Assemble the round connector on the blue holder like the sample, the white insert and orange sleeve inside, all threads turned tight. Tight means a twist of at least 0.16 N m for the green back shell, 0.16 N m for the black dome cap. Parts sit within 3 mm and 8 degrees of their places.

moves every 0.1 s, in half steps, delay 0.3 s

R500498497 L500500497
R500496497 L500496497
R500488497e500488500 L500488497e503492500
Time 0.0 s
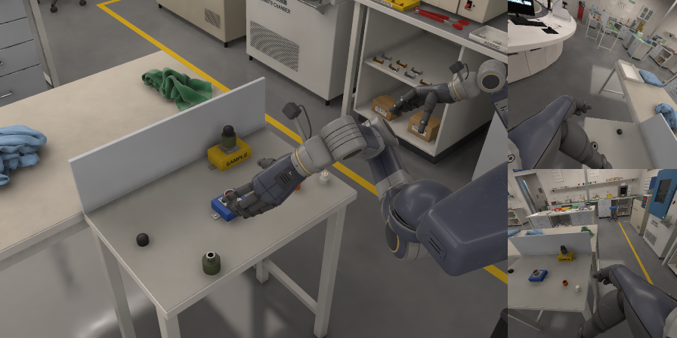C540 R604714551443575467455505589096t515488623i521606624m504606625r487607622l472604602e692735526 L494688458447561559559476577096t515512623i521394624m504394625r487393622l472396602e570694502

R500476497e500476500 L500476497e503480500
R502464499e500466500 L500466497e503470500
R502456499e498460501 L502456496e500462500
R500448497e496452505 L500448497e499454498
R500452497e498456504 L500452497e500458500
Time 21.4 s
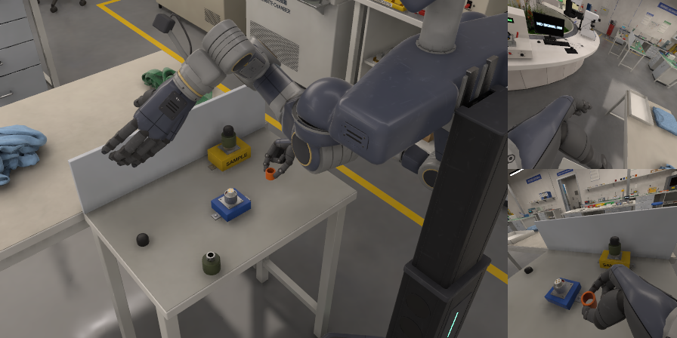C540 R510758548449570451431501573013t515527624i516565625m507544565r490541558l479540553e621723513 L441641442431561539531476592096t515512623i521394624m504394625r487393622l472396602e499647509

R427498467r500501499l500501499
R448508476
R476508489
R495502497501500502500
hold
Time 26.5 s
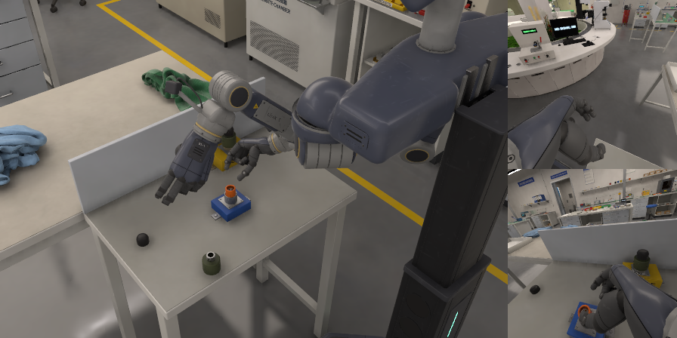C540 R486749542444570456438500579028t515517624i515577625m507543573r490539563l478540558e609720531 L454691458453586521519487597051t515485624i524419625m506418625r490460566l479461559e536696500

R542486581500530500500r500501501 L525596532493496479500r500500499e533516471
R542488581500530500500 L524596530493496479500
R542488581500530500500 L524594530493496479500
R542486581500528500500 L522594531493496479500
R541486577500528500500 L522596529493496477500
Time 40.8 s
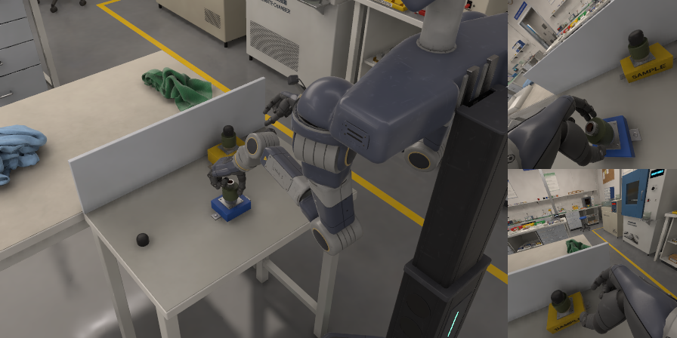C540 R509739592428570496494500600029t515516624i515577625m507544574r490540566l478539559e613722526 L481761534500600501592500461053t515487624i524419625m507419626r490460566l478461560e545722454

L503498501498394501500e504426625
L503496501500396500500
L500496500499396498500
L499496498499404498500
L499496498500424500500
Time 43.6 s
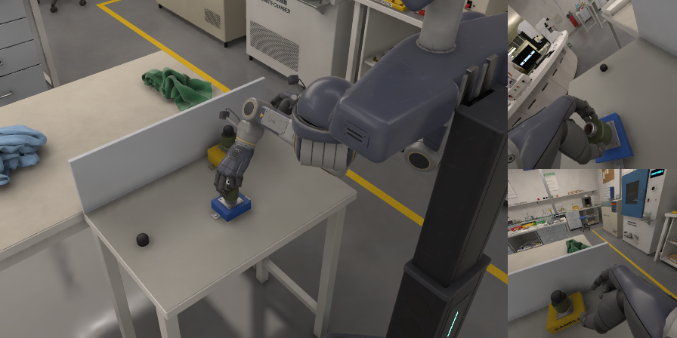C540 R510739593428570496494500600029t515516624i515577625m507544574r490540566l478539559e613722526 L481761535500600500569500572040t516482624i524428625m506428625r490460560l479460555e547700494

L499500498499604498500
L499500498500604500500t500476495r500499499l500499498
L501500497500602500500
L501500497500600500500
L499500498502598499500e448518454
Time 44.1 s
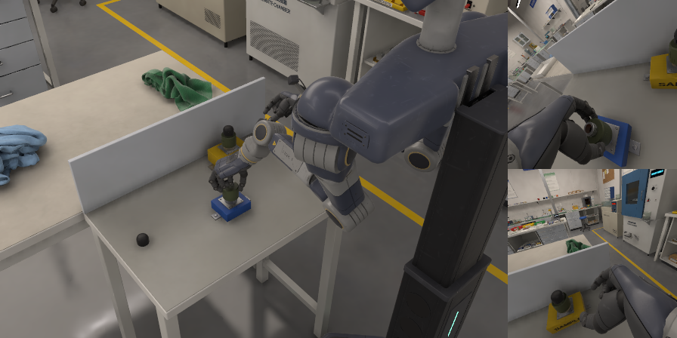C540 R509739592428570496494500600029t515516624i515577625m507544574r490540566l478539559e613722526 L481761535500600500598500481040t516482624i524428625m506428625r490459557l478459552e553716467

L501500497502594499500e453510477
L501500497499592498500e459502504
L501500497499592498500e464496532
L501500496501594497500
L501500496501598497500
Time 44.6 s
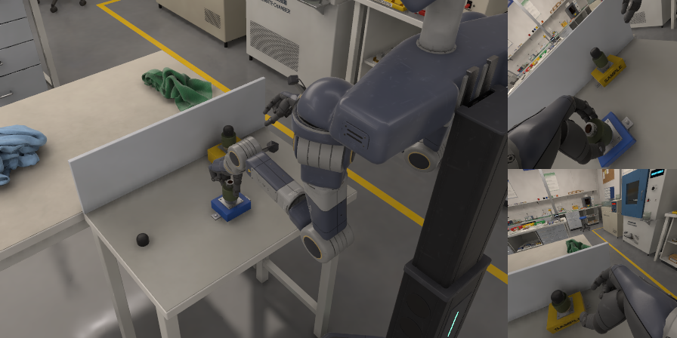C540 R509739592428570496494500600029t515516624i515577625m507544574r490540566l478539559e613722526 L482761535499600500544500410040t516482625i524428625m506428625r490458556l478458551e539723450

L501500497499602498500
L501500497499604498500
L501500497500604500500
L501500496500604500500
L501500496500604500500
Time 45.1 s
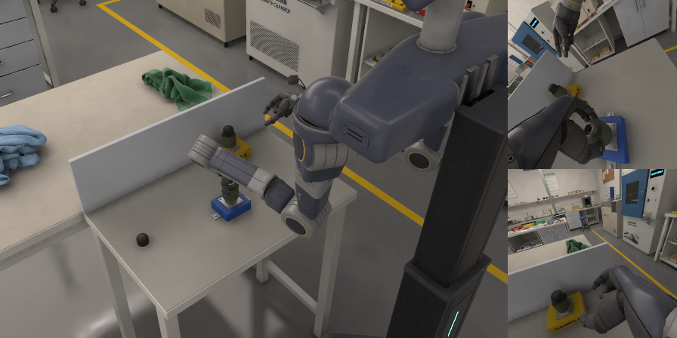C540 R509739592428570496494500600029t515516624i515577625m507544574r490540566l478539559e613722526 L482761535500600500454500411040t515482625i524428625m506428625r490458556l478458551e529720466

L499500498500602500500
L499500498500602500500
L499500496500588500500t499476494m500511497r500499499
L499498496500566500500
L499498498500538500500
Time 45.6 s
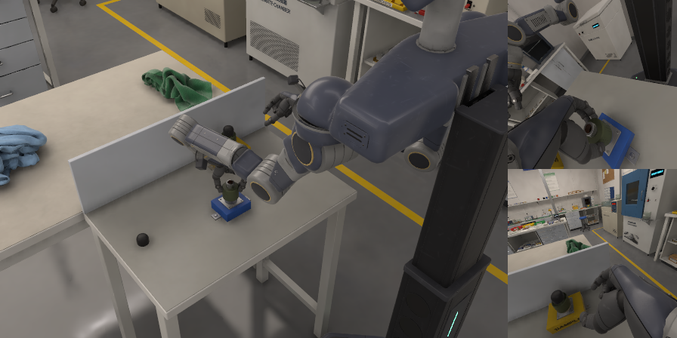C540 R509739592428570496494500600029t515516624i515577625m507544574r490540566l478539559e613722526 L482762535500600500401500490040t515482625i524428625m506428625r490458556l478458551e510708482

L502500499502514499500t502477494
hold
L501498497
L501498497501500502500
hold
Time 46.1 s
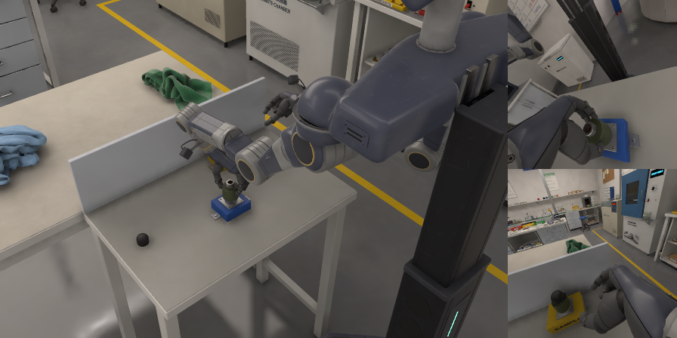C540 R509739592428570496494500600029t515516624i515577625m507544574r490540566l478539559e613722526 L482762535501600500405501532040t513482624i524428625m506427626r490457556l478458550e503700488

Lt503477495i498512497m500512496
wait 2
Lt502485498i499508499m500508498
Lt500496500i500502500m500502500
L500500500500498500500t500501500i500499500m500499500
L500500500500492500500t500502500i500498500m500498500
L501500497500476500500t500503500i500497500m500497500
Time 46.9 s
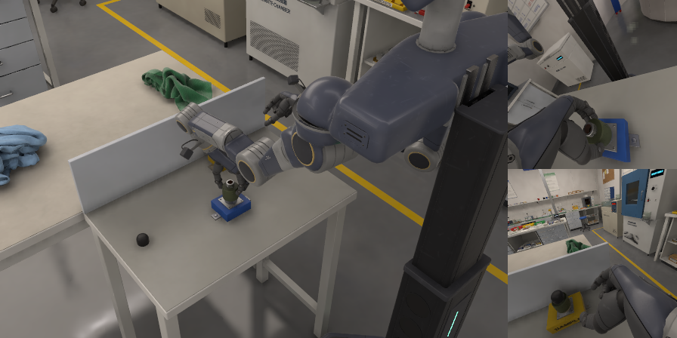C540 R509739592428570496494500600029t515516624i515577625m507544574r490540566l478539559e613722526 L482761535500600500405500532040t514483624i524428625m506427626r490457556l478458550e503700488

L501498497500454500500t500505500i500494500m500494500r500500501l500500501
L502498499500428500500t501503500r500502504l500502504e534538475
L504498499500408500500t501501500r500501504l501503504
L503500497500398500500i499499500r500502507l500501504
L501500497501398502500l501500502
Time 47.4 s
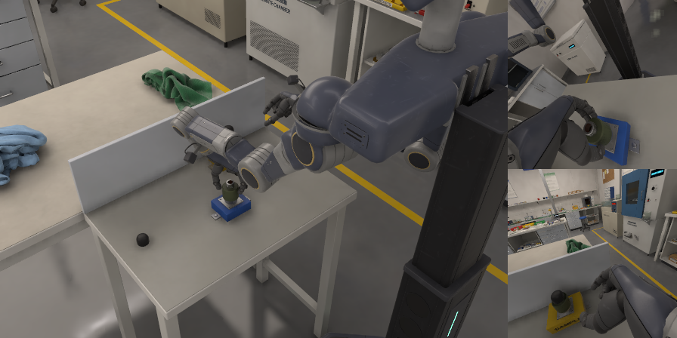C540 R509740593428570496494500600029t515516624i515577625m507544574r490540566l478539559e613722526 L482761535500600500400500506051t514487624i524422626m507421626r490457556l478458551e504703486

L499500498500398500500r500500504l501500502
L500498500500398500500r500500502l500500502
L502498499500398500500r500500502l500500502e569532432
L501498497500398500500l500500502
L499498498500402500500
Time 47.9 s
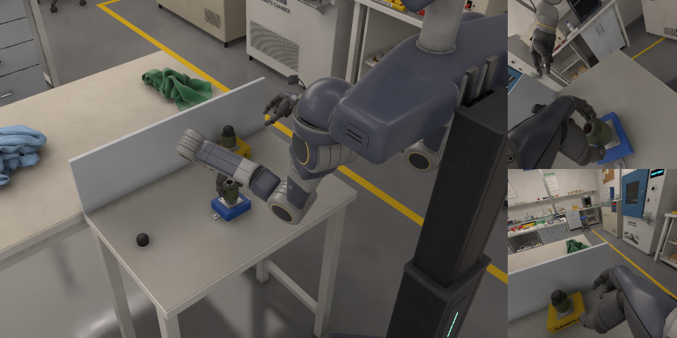C540 R509739592428570496494500600029t515516624i515577625m507544574r490540566l478539559e613722526 L482762535500600500438500421053t514487624i523420626m507419626r490459564l479460556e521716473

L500498500503408501500l500500501
L502500499503410501500l500500501e525508446
L502500499502410499500e528502474
L501498502500410500500e532496502
L502498499500408500500e538492526
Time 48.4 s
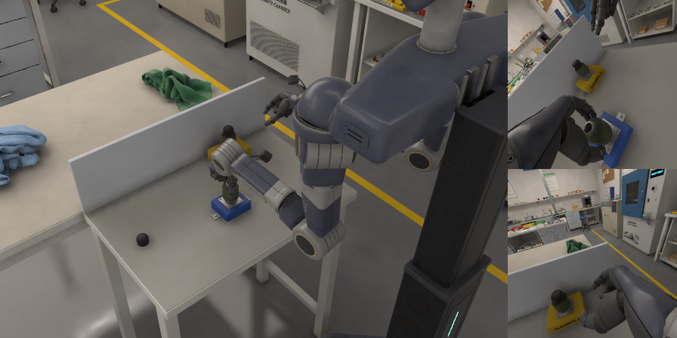C540 R509739592428570496494500600029t515516624i515577625m507544574r490540566l478539559e613722526 L482762535500600500526500403053t514487624i523420626m507419626r490459566l478460559e535723453

L504500499499404498500
L504502499499400498500
L504502499500398500500
L504500499498396501500
L504500499497396499500
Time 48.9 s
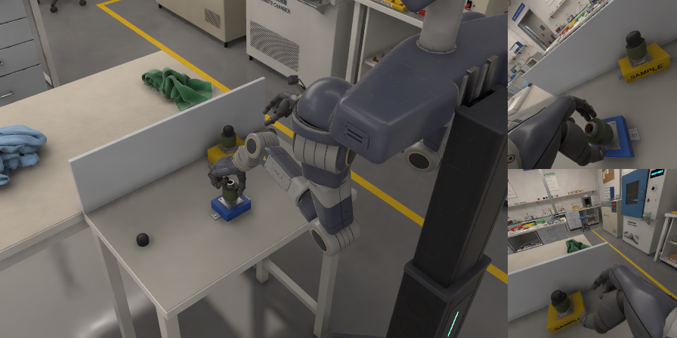C540 R509739592428570496494500600029t515516624i515577625m507544574r490540566l478539559e613722526 L481761535500600501591500459053t514487624i523420626m507419626r490459566l478461559e544722454

L502498499499396498500
L502498499499396498500e482424617
L502496499500396500500
L502496499500404500500
L499496496500422500500
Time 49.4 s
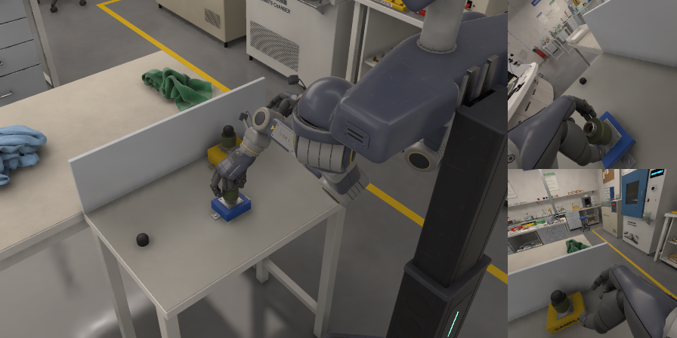C540 R510739593428570496494500600029t515516624i515577625m507544574r490540566l478539559e613722526 L481762535500600501585500553053t514487624i523420626m507419626r490459566l478461559e551710481

L499496496500446500500
L499498498500474500500
hold
hold
hold
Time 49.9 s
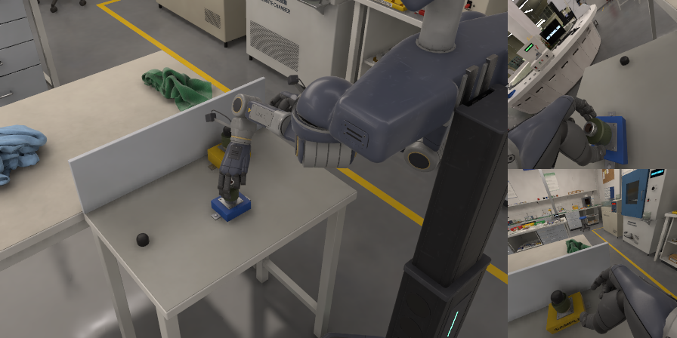C540 R509740593428570496494500600029t515516624i515577625m507544574r490540566l478539559e613722526 L482761535500600500531500595053t514487624i523420626m507419626r490459566l478461559e538694501

Lt501495500i500505500m500506500
hold
Lt500495500i500505500m500506500
Lt500496500i500506500m500506500
Lt500501500m500501499
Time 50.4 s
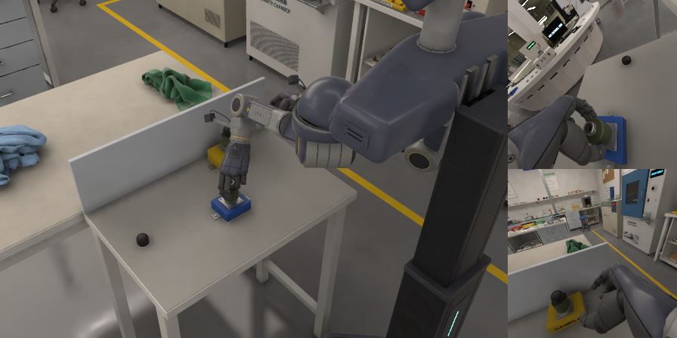C540 R510739592428570496494500600029t515516624i515577625m507544574r490540566l478539559e613722526 L482761535500600500529500596048t515485624i523422626m507422626r490459566l478461559e537694501

Lt500494499i500503499m500504498
Lt501485497i499506498m500507497r500500498l501500498
Lt502476495i499510498m499511497r500500497
L501498497500506500500i499511498m499511497l501500497
L501498497500526500500t502477495i499512498m499513497r500500497
L501500497500550500500r500500497l500500498e545526471
L501500497500576500500m500512497l500500498
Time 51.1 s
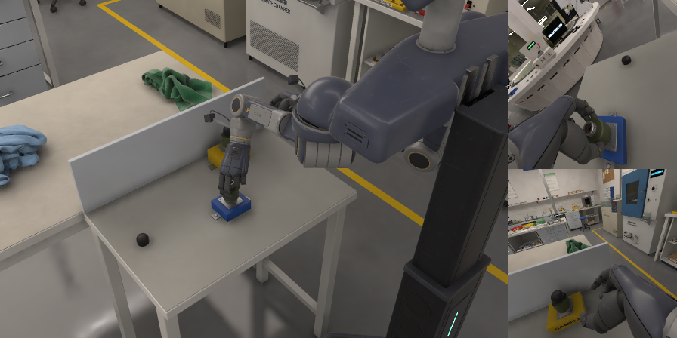C540 R509739593428570496494500600029t515516624i515577625m507544574r490540566l478539559e613722526 L482762535500600500529500596041t515481624i524426625m506426625r490459564l479460557e537694501

L503500497500596500500t501477495r500500497l500499498
L501500497500604500500
L501500497500604500500r499499497l500499498e529562399
L501500497500604500500
L501500497500602500500
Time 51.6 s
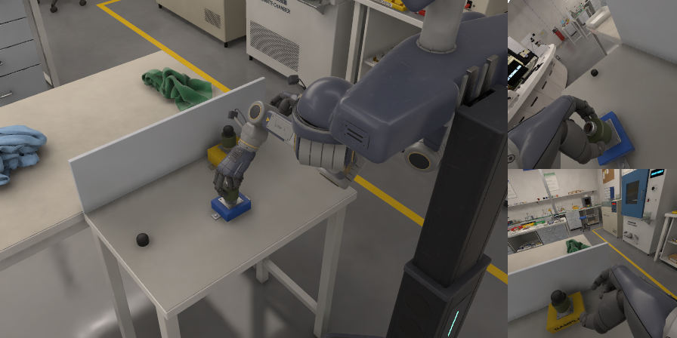C540 R510739592428570496494500600029t515516624i515577625m507544574r490540566l478539559e613722526 L482762535500600500581500558040t516481624i524426625m506426625r491460560l479460554e550704489

L501500497500602500500t500477494r500499498l500499498
L501500497500602500500
L501500497500602500500
L501500497500598500500e448516449
L501500496502594499500e457508476
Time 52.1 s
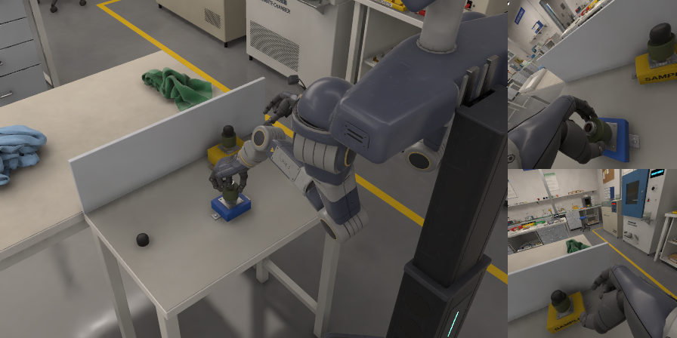C540 R509739592428570496494500600029t515516624i515577625m507544574r490540566l478539559e613722526 L482762535500600500593500464040t516481624i524426625m506426625r490458557l478459551e549719461

L501500496501592497500e466502505
L501500497499592498500t499478495r500499500e468498533
L501500497499592498500
L501500496500596500500
L501500496500602500500
